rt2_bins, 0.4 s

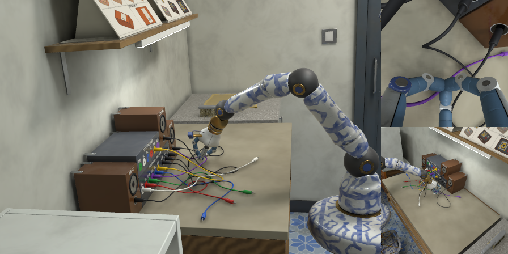R 669 -77 31, 53 -16 -83, 15 -95 28, 0, tips 0 -6 134, 5 3 135, -6 6 134. Base. Camera 76 1474 687, 35 -89 -30, -93 -34 -8

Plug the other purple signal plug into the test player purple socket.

0 115 133 131 128 128 128 255 128 128 128 128 128 128 128 128 128 128 128 128
